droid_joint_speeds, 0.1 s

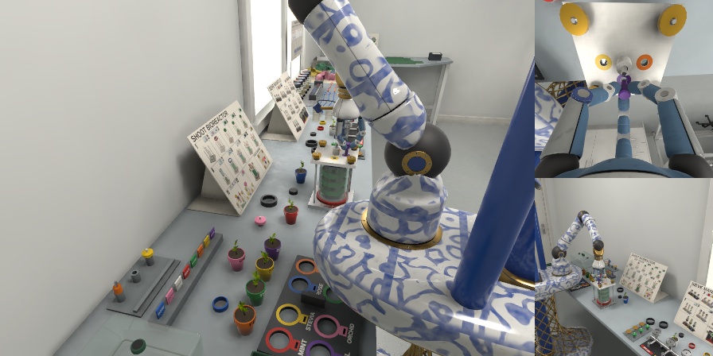R joints -5 38 -77 121 41 57 18, 257 -315 217, -7 -3 -100, -36 -93 6, 13, tips 0 -14 147, 13 8 146, -13 7 146. Torso joints 593. Base. Camera 60 607 602, 40 -78 -48, -89 -45 -2

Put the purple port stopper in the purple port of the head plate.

[0.04, 0.02, 0.06, 0.02, 0.04, -0.05, -0.03, 1.00, 0.000, 0.000, 0.000, 0.000, 0.000, 0.000, 0.000, 0.000, 0.000, 0.000, 0.000, 0.000, 0.00]
